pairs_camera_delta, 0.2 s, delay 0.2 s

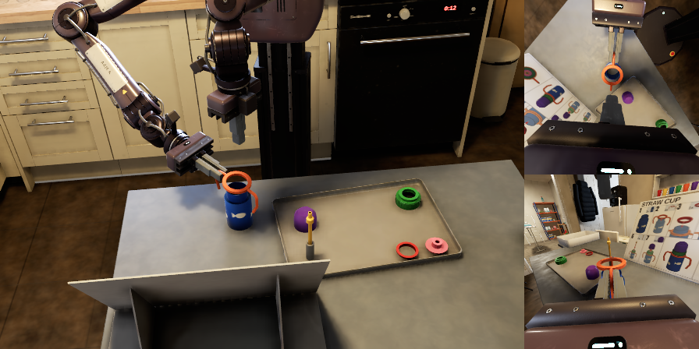R -96 -3 1342, 76 50 -42, -64 51 -57, 6. L -49 -78 1221, 5 77 63, 65 -51 57, 0. Base. Camera 974, -5 -77 -63

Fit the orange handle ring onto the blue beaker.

R: position x=+1 y=+3 z=+2 rotation rx=+0.4 ry=-0.3 rz=+0.4 grip=-6 | base forward=+0 left=+0 turn_left=+0.0
